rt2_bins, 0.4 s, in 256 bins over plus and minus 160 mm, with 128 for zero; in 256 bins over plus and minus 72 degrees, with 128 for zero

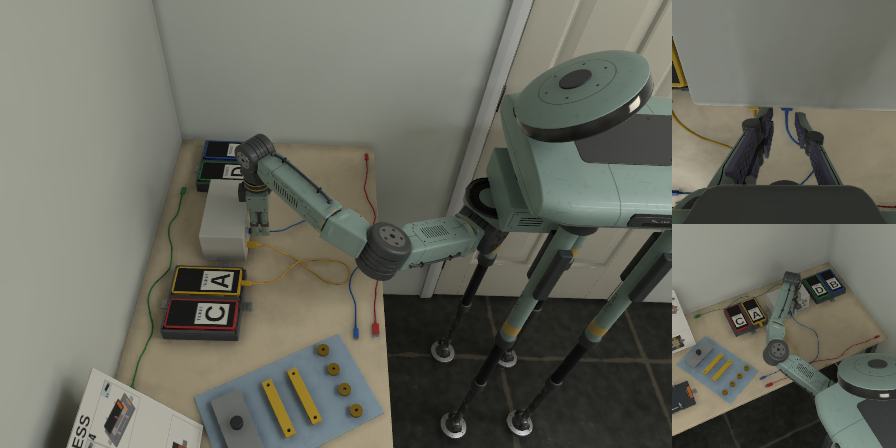R 785 -26 917, 0 0 -100, 3 -100 0, 28. Base. Camera 647 881 1983, -4 -65 -76, -100 0 5

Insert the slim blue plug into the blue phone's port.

0 93 167 144 128 128 155 205 128 128 128
